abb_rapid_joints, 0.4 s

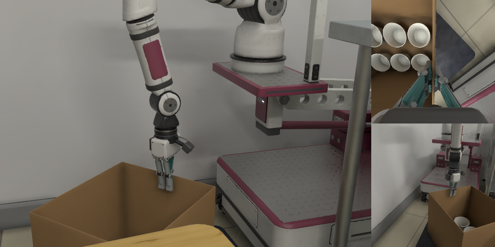R joints -13 71 2 125 6 -15 55, 675 90 324, -2 1 -100, -73 -68 1, 4. Torso joints 128. Camera 978 1239 909, -28 -90 -32, -96 29 1
MoveAbsJ [-13.1,71.2,2.5,124.9,6.0,-15.1,55.3], vmax, fine, tool0;
g_MoveTo 3.8;
Set_torso [127.8];

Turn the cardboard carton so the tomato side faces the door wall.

MoveAbsJ [-9.4,70.5,-0.4,119.8,-5.4,-9.3,44.8], vmax, fine, tool0;
g_MoveTo 0.0;
